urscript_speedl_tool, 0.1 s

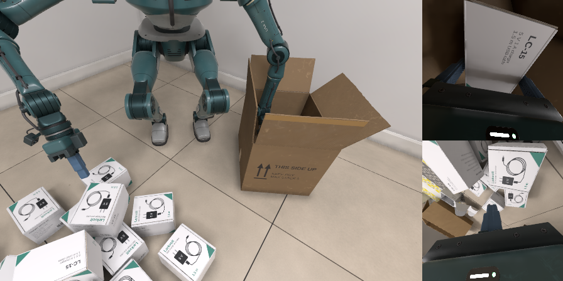R -345 488 352, 30 89 -35, -19 41 89, 0. L 330 744 705, 19 65 -74, 31 -75 -58, 110. Camera 860, 3 70 72, 100 -4 0

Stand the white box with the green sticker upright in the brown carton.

speedl(in_tool([0.000, 0.000, 0.000, 0.00, 0.00, 0.00]), a=5) # right
rq_move(255) # right
speedl(in_tool([-0.011, -0.028, -0.050, 0.19, 0.00, -0.03]), a=5) # left
rq_move(0) # left
